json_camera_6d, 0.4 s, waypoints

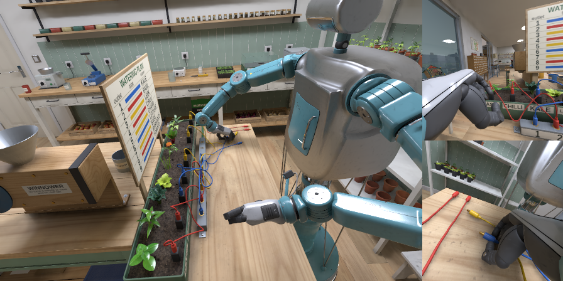R 96 -2 1207, 23 63 75, 95 3 -32, 8, tips 18 31 106, 18 63 108, 6 44 74. L 58 207 564, -60 36 71, 77 2 64, 12, tips 17 -28 106, 17 -66 108, 6 -44 74. Base. Camera 652, -7 -84 -54
{"right": {"position": [0.096, -0.002, 1.207], "rotation": [0.223, -0.778, 0.587, 0.948, 0.033, -0.316], "gripper": 0.008, "thumb": [0.018, 0.031, 0.106], "index": [0.018, 0.063, 0.108], "middle": [0.006, 0.044, 0.074]}, "left": {"position": [0.058, 0.207, 0.564], "rotation": [-0.217, -0.933, 0.287, 0.770, 0.017, 0.638], "gripper": 0.012, "thumb": [0.017, -0.028, 0.106], "index": [0.017, -0.066, 0.108], "middle": [0.006, -0.044, 0.074]}, "base": [0.000, 0.000, 0.000]}

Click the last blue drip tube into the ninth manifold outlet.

{"right": {"position": [0.097, -0.001, 1.209], "rotation": [0.222, -0.778, 0.587, 0.948, 0.031, -0.317], "gripper": 0.004, "thumb": [0.018, 0.031, 0.107], "index": [0.019, 0.059, 0.108], "middle": [0.006, 0.044, 0.074]}, "left": {"position": [0.057, 0.207, 0.564], "rotation": [-0.217, -0.933, 0.287, 0.770, 0.017, 0.638], "gripper": 0.012, "thumb": [0.017, -0.027, 0.106], "index": [0.017, -0.066, 0.108], "middle": [0.006, -0.044, 0.073]}, "base": [0.000, 0.000, 0.000]}
